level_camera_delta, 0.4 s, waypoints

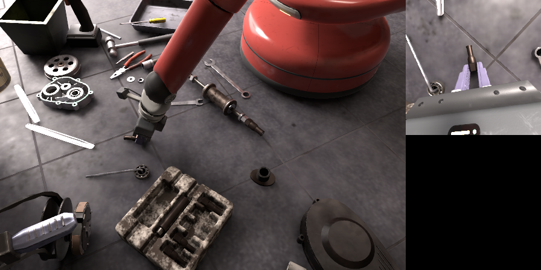R -176 708 542, -36 93 6, 16 0 99, 18. Camera 728, 0 79 61, 100 0 0

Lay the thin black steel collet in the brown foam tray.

R500490500500500500482
